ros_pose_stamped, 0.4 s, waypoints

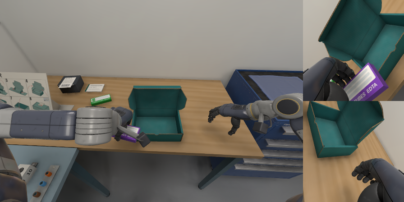R 423 -300 130, 0 1 -100, 75 67 0, 73, tips 15 3 125, 21 91 125, 4 91 126, -12 91 122, -27 89 109. L 379 106 173, 7 21 -97, -95 30 -1, 51, tips 14 -10 124, 21 -76 125, 4 -76 126, -13 -76 122, -28 -72 109. Base. Camera 115 -1 586, 71 0 -70, -1 -100 0
right_pose: {position: {x: 0.4234, y: -0.2996, z: 0.1304}, orientation: {x: -0.408, y: -0.913, z: -0.003, w: 0.000}}
right_gripper: {position: 0.0731}
right_thumb: {thumb_x: 0.0149, thumb_y: 0.0029, thumb_z: 0.1247}
right_index: {index_x: 0.0211, index_y: 0.0909, index_z: 0.1252}
right_middle: {middle_x: 0.0037, middle_y: 0.0911, middle_z: 0.1256}
right_ring: {ring_x: -0.0123, ring_y: 0.0911, ring_z: 0.1217}
right_little: {little_x: -0.0270, little_y: 0.0889, little_z: 0.1092}
left_pose: {position: {x: 0.3788, y: 0.1057, z: 0.1734}, orientation: {x: -0.588, y: 0.801, z: 0.063, w: 0.092}}
left_gripper: {position: 0.0506}
left_thumb: {thumb_x: 0.0144, thumb_y: -0.0105, thumb_z: 0.1243}
left_index: {index_x: 0.0206, index_y: -0.0764, index_z: 0.1255}
left_middle: {middle_x: 0.0037, middle_y: -0.0756, middle_z: 0.1260}
left_ring: {ring_x: -0.0129, ring_y: -0.0761, ring_z: 0.1216}
left_little: {little_x: -0.0275, little_y: -0.0724, little_z: 0.1093}
base: {forward: 0.0000, left: 0.0000, turn_left: 0.000}

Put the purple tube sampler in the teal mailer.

right_pose: {position: {x: 0.4234, y: -0.3000, z: 0.1302}, orientation: {x: -0.408, y: -0.913, z: -0.003, w: 0.000}}
right_thumb: {thumb_x: 0.0154, thumb_y: 0.0022, thumb_z: 0.1245}
right_index: {index_x: 0.0213, index_y: 0.0916, index_z: 0.1252}
right_middle: {middle_x: 0.0037, middle_y: 0.0909, middle_z: 0.1256}
right_ring: {ring_x: -0.0121, ring_y: 0.0912, ring_z: 0.1215}
right_little: {little_x: -0.0279, little_y: 0.0924, little_z: 0.1076}
left_pose: {position: {x: 0.4570, y: 0.0020, z: 0.1114}, orientation: {x: -0.701, y: 0.704, z: 0.077, w: 0.084}}
left_gripper: {position: 0.0357}
left_thumb: {thumb_x: 0.0136, thumb_y: -0.0248, thumb_z: 0.1232}
left_index: {index_x: 0.0206, index_y: -0.0715, index_z: 0.1250}
left_middle: {middle_x: 0.0041, middle_y: -0.0674, middle_z: 0.1240}
left_ring: {ring_x: -0.0128, ring_y: -0.0746, ring_z: 0.1215}
left_little: {little_x: -0.0275, little_y: -0.0726, little_z: 0.1093}
base: {forward: 0.0000, left: -0.0001, turn_left: 0.000}
